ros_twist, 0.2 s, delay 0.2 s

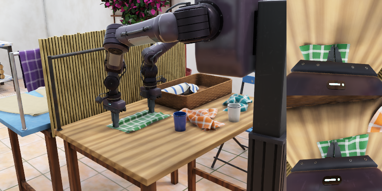R 553 -154 15, 0 0 -100, -99 13 0, 2. L 574 85 14, 0 0 -100, 99 -13 0, 2. Camera -448 1068 583, 62 -72 -29, -77 -64 -5

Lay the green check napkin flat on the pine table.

right_twist: {linear: {x: 0.019, y: -0.003, z: 0.001}, angular: {x: 0.00, y: -0.01, z: 0.00}}
right_gripper: {position: 0.021}
left_twist: {linear: {x: 0.019, y: -0.003, z: 0.001}, angular: {x: 0.00, y: 0.00, z: 0.00}}
left_gripper: {position: 0.019}
